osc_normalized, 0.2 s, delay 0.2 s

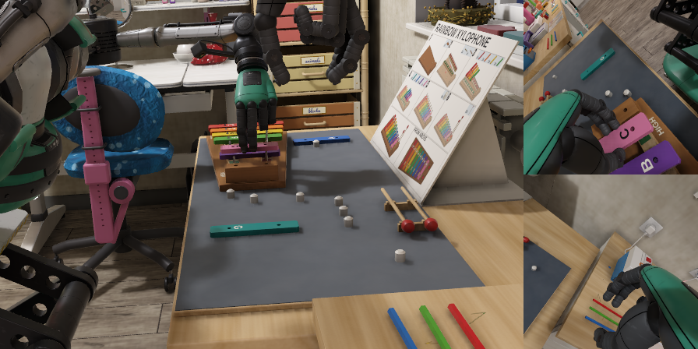R 505 -261 299, 0 0 -100, 100 0 0, 36, tips 15 21 124, 24 73 125, 6 72 125, -10 40 66, -21 39 60. L 449 315 80, 0 0 -100, 2 100 0, 24, tips 16 -28 123, 24 -67 125, 7 -66 124, -10 -42 56, -22 -42 51. Camera 434 -939 403, 3 96 -29, 100 -4 -5

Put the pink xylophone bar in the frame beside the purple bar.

[0.000, 0.000, 0.000, 0.000, 0.000, 0.000, 0.25, 0.000, 0.000, 0.000, 0.000, 0.000, 0.000, 0.000, 0.000, 0.000, 0.000, 0.000, 0.000, 0.000, 0.000, 0.000, 0.002, 0.000, -0.027, 0.000, 0.000, 0.000, 0.82, 0.000, 0.000, 0.000, 0.000, 0.000, 0.000, 0.000, 0.000, 0.000, 0.000, 0.000, 0.000, 0.000, 0.000, 0.000]
